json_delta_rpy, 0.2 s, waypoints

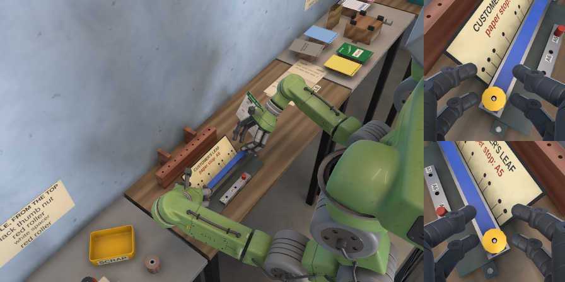R 537 -120 87, 29 64 -71, 91 -42 0, 37, tips 18 -26 147, 18 26 147, -18 26 146, -18 -26 146. L 535 134 88, 31 -64 -70, -90 -43 0, 37, tips 18 26 146, 18 -26 147, -18 -26 147, -18 26 147. Base. Camera 20 602 1078, 46 -50 -74, -77 -64 -5

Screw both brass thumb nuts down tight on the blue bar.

{"right": {"position": {"x": -1.2, "y": -3.0, "z": 5.4}, "rotation": {"roll": -1.8, "pitch": -2.4, "yaw": 3.0}, "thumb": {"thumb_x": 0.0, "thumb_y": -0.8, "thumb_z": 0.1}, "index": {"index_x": 0.0, "index_y": 0.7, "index_z": 0.1}, "middle": {"middle_x": 0.0, "middle_y": -0.3, "middle_z": 0.0}, "ring": {"ring_x": 0.0, "ring_y": 0.1, "ring_z": 0.0}}, "left": {"position": {"x": -1.5, "y": 2.4, "z": 5.4}, "rotation": {"roll": 0.5, "pitch": 1.2, "yaw": 1.0}, "thumb": {"thumb_x": 0.0, "thumb_y": 0.6, "thumb_z": 0.0}, "index": {"index_x": 0.0, "index_y": 0.2, "index_z": 0.1}, "middle": {"middle_x": 0.0, "middle_y": 0.6, "middle_z": 0.0}, "ring": {"ring_x": 0.0, "ring_y": 0.8, "ring_z": -0.1}}, "base": {"forward": 0.0, "left": 0.1, "turn_left": 0.0}}
